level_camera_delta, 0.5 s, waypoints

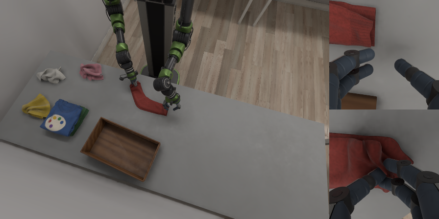R -221 1026 579, 0 100 0, -47 0 88, 0, tips 0 -6 145, 12 7 148, -12 -2 144. L 48 953 354, -5 98 -17, 96 0 -27, 26, tips 0 22 146, 12 -21 147, -12 -21 147. Base. Camera 1835, 1 94 34, 100 -1 0

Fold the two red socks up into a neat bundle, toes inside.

R505481488506499503500t500525485i500475487m500486491 L500500500500500500499t500501500i500500500m500500500 B500500500
